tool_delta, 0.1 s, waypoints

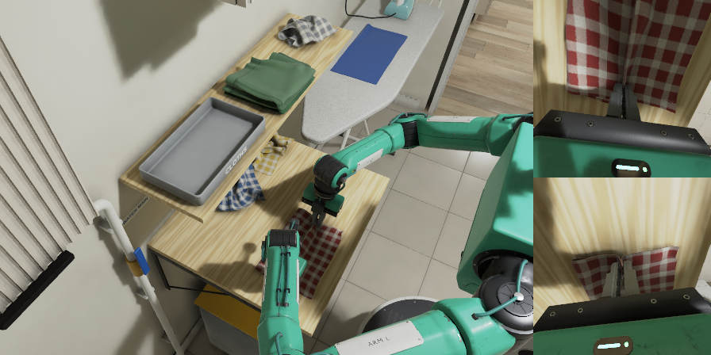R 146 1087 730, -10 99 -11, 87 3 -50, 7. L 42 1092 555, 5 99 12, 87 2 -50, 3. Base. Camera 1110, -1 77 64, 100 1 0

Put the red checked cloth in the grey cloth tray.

R496499473500500500498 L503500472498500500503 B500500500
